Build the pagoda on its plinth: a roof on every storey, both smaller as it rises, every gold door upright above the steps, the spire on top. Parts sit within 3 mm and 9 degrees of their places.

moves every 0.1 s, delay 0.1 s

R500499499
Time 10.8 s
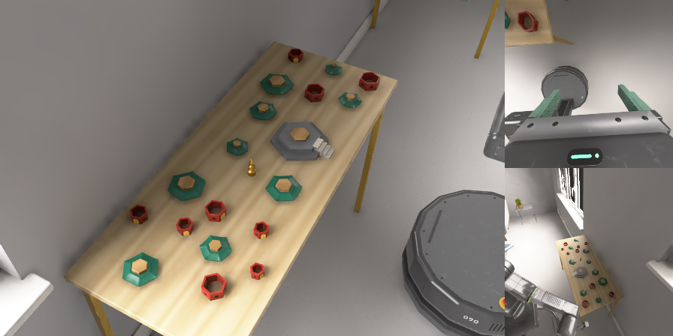C548 R667718636500600500546500589110e684605562

B501502500
B504508500
B509517500
B514527500
B518535500
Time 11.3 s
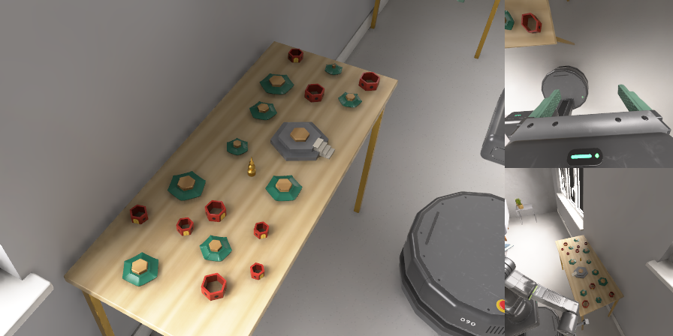C548 R661717631500600500546500589110e678605557

B521542500
B524548500
B526553501
B529557501
R500500499 B530561500
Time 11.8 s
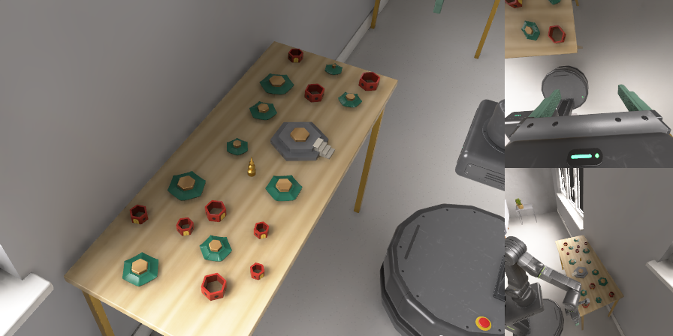C548 R637717614500600500546500589110e654605540

B532563500
B532563500
B531562500
B530560500
B529557501
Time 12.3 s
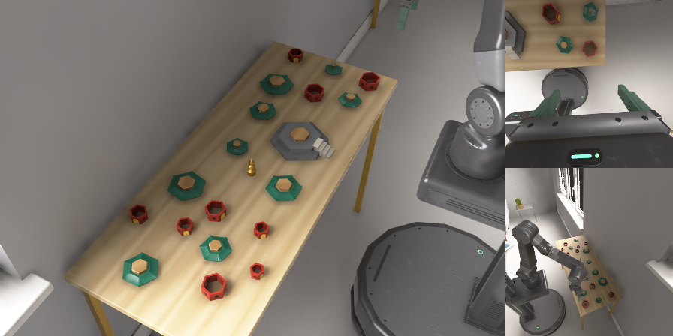C548 R607718592500600500546500589110e624605519

B527553501
B524548500
B520541500
B517533500
B513525500
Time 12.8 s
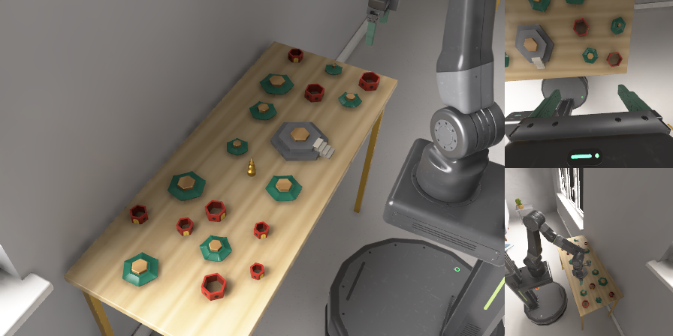C548 R585717576500600500546500589110e602605503

B509517500
B504509500
hold
hold
hold
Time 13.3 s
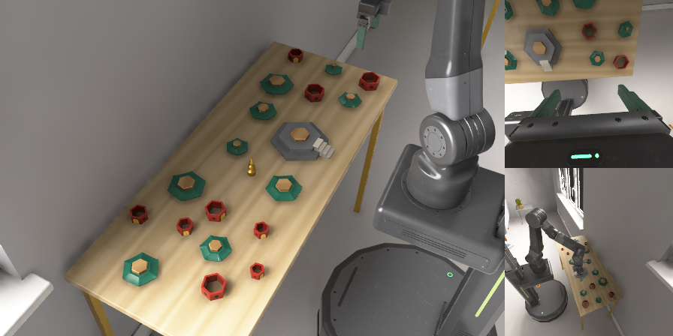C548 R581718573500600500546500589110e598605500

hold
hold
R501502501500497500500
R503506504500494500500
R505514509500487500500
R507522514500479500468
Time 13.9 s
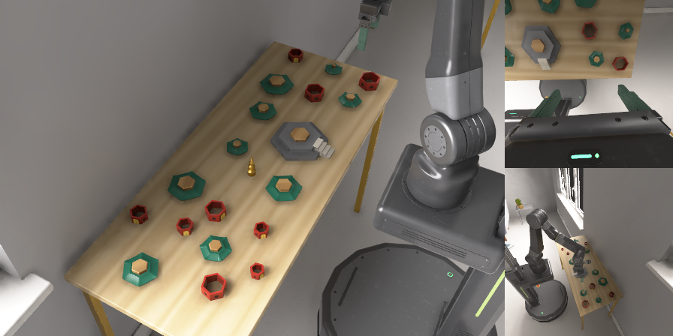C548 R582721576500600500537500593110e597606503

R510530520500472500500
R512535523500468500500
R513536524501466500500
R513536524501465500500
R513536524501465500500
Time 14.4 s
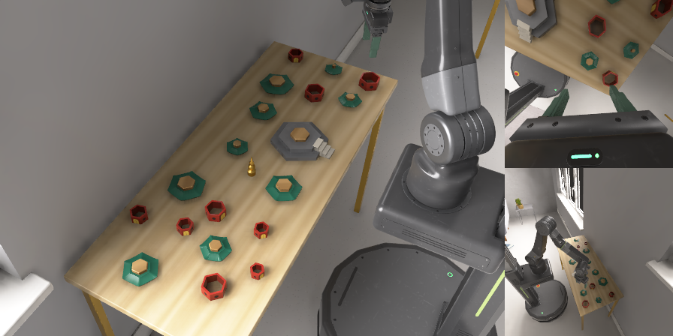C548 R588739588500600500480500598078e594616521

R512536524501466500500
R512536524501466500500
R513536524500465500500
R513536523500466500500
R511535522501468500500
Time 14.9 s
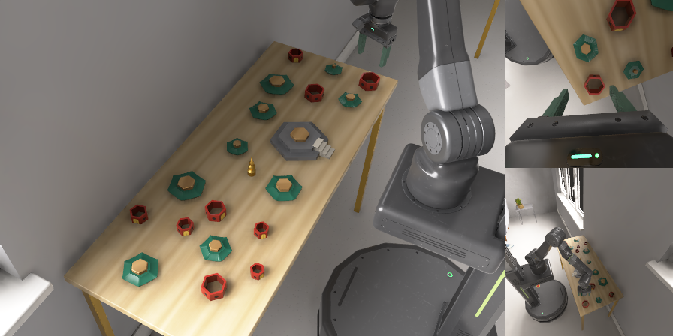C548 R595759601500600499426501567078e594630540

R509533518501474500500
R507531513501481500500
R504526507501490500500
R502520502500496500500
R501513499
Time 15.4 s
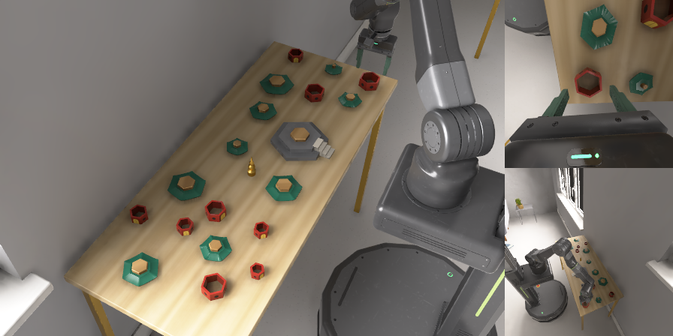C548 R598774608500600500409500542078e594642551

R500507499
R500502499501500500500
hold
hold
hold
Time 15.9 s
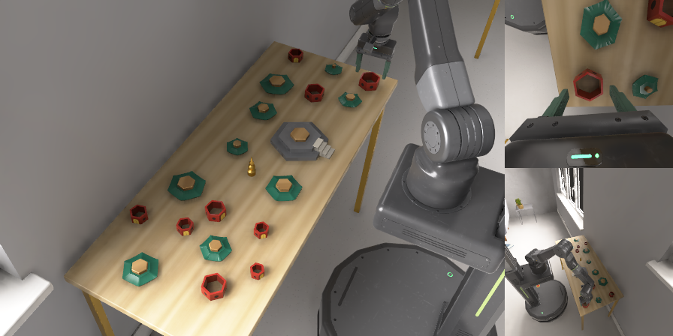C548 R598776608500600500409500542078e594644552

hold
hold
hold
R501499498
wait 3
R500505499
R500511498
R500516498
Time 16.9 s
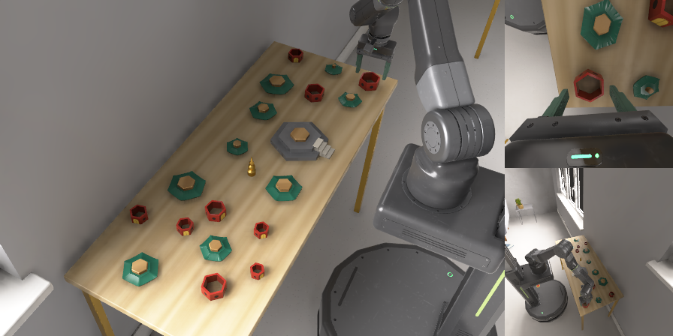C548 R598779607500600500409500542078e594645552

R500517499
R500515499
R500510499
hold
hold
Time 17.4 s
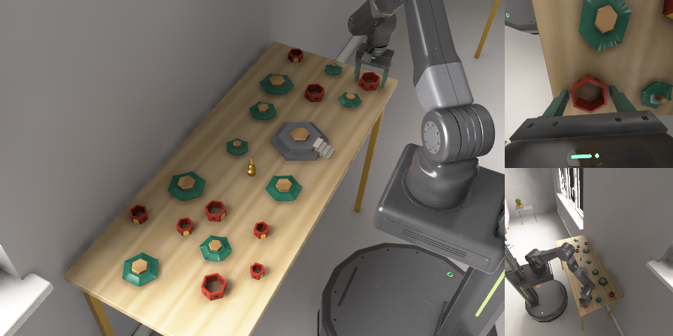C548 R598786607500600500409500542078e593650555

R501499500500500500477
hold
hold
hold
hold
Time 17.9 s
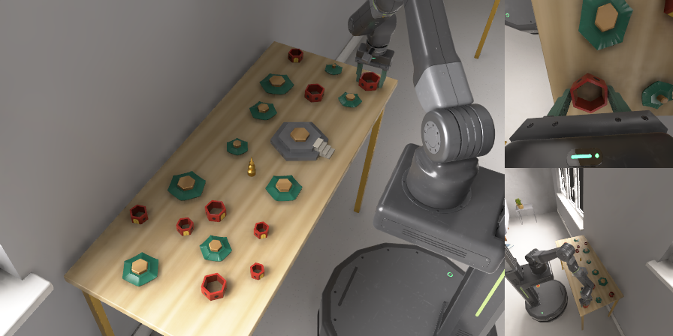C548 R598786607500600500409500542059e593650556

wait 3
R500496498500500500492
R499493498500502500500
R496489494500507500500
R492485490500513500500
R486482484500522500500
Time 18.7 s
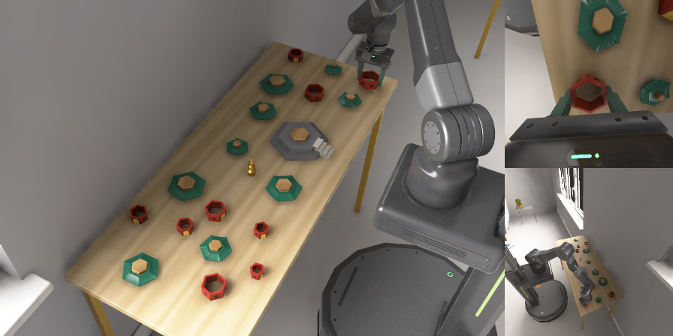C548 R597782606500600500412500548059e592646553

R482481479500529500500
R480482475500533500500
R478483474500535500500
R478484475500536500500
R478485474500536500500
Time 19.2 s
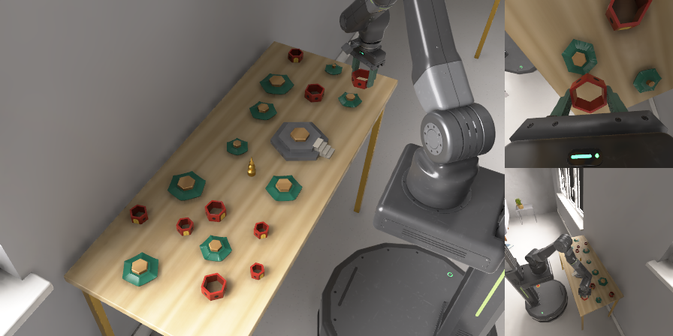C548 R586773595500600500452500587059e586636543

R478487473500536501500
R477490473500536501500
R477494473500536500500
R476497472500536500500
R476499472500536500500
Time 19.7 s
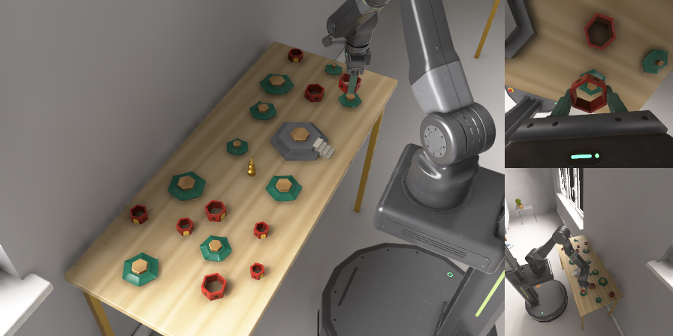C548 R574769581500600500516500599059e579629533

R476499472500536500500
R476499472500536500500
R475499472500536501500
R476499471500537501500
R476499471500537501500
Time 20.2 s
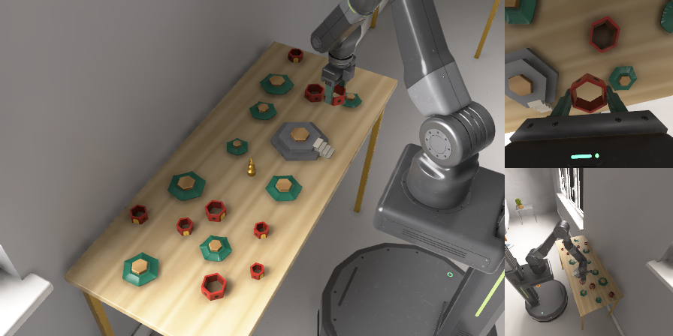C548 R561768566500600501573499568059e570627524

R476499471500536500500
R476499472499536500500
R476499472500536501500
R476500472500536501500
R476500472500536500500
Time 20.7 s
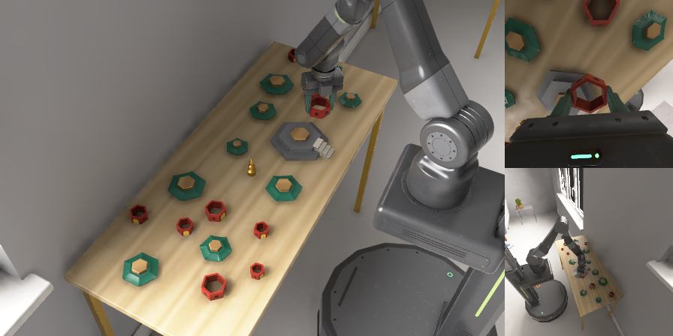C548 R548768551500600501600500508059e561625514

R477500473500535500500
R480502476500530500500
R485505481500524501500
R491509488500516501500
R496510494500508500500
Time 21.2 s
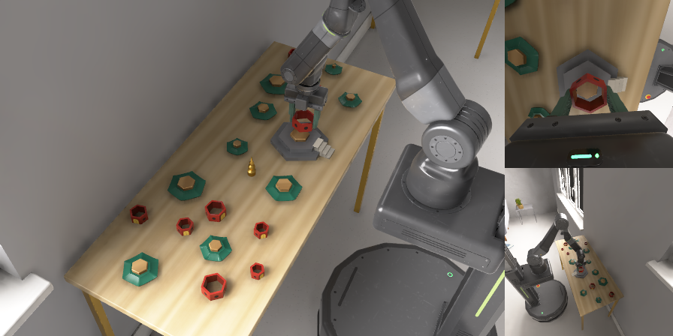C548 R537770539500600500590500456059e554627507

R499508498499503500500
R500504499
R500501500
hold
hold
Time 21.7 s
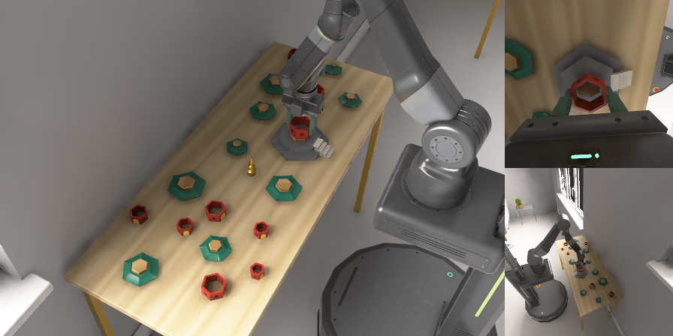C548 R536773539500600499588499452059e552629508

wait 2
R500502500
R500506500501500500500
R500509499
R501510499
R501508500
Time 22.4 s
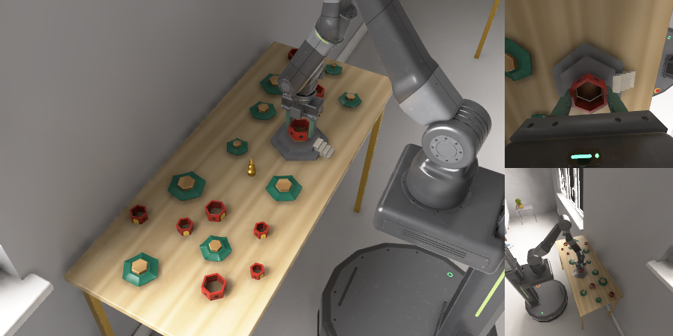C548 R536777539500600500588500452059e550631509

R501506500
hold
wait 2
R500500499500500500515
hold
hold
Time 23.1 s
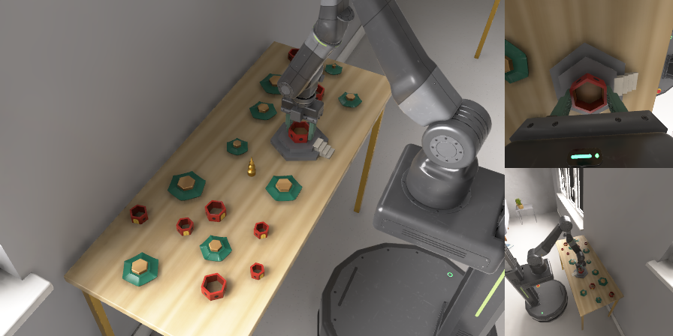C548 R536779539500600500588500452059e549633510

hold
hold
hold
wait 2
R501496499
R501491499
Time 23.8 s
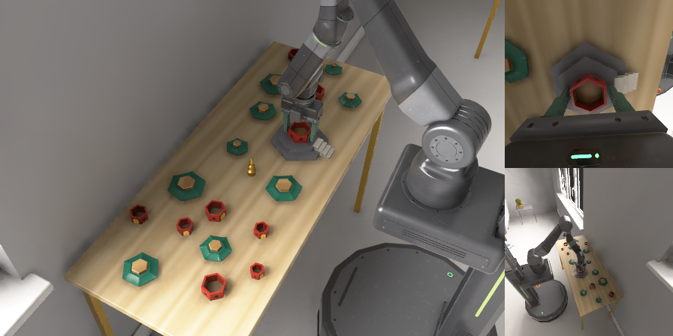C548 R536778539500600500588500452074e549632510

R501483500
R500476501500499500490
R499473507500497500500
R497475515500494500500
R494484528500489500500
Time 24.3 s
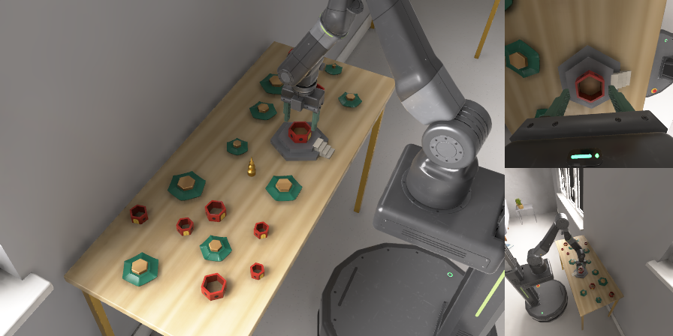C548 R536767542500600500590500456071e556625507

R491493539500485500500
R490501548500482500500
R489504551500480500500
R489506552500479500500
R489505552501479500500
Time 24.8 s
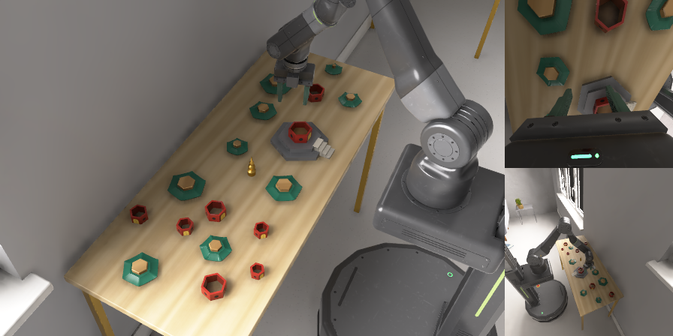C548 R530767567501600500599499488064e556633520

R489505552501479501500
R488505552500479501500
R489506552500480500500
R489506550501480500500
R490508542501483500500
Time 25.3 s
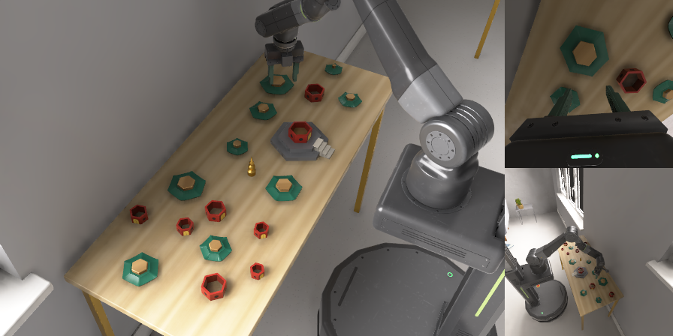C548 R524770595500600500597500526064e554648535

R493509533501487500500
R496511521501491500500
R498510510
R499507503
R500504500500499501500
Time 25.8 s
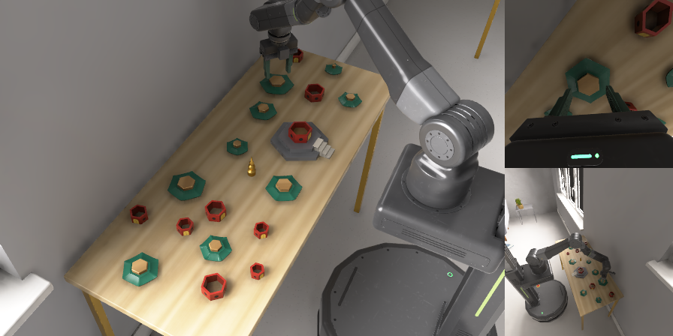C548 R521776605500600500592500539064e553658541

R500502499
R500500499500500500500
hold
hold
R500507499
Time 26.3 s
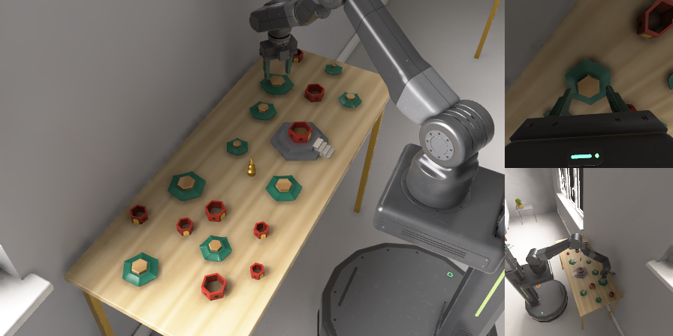C548 R521777605500600500592500540064e553659541

R500515499
R500516499
R500511499
hold
R501501499
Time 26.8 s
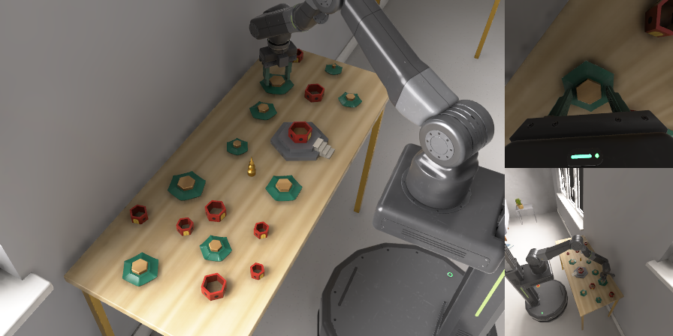C548 R521783606500600500592500540064e551663543

R501499499500500500477
hold
hold
hold
hold
hold
